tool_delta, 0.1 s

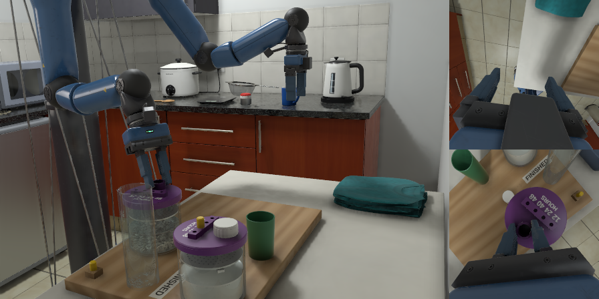R -157 296 902, 23 91 -35, -84 0 -54, 31. L 218 176 1357, 0 100 0, -44 0 -90, 94. Base. Camera 456, -1 25 97, 100 4 0

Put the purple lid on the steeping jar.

R499500504501496500469 L503502501500500500500 B500500500
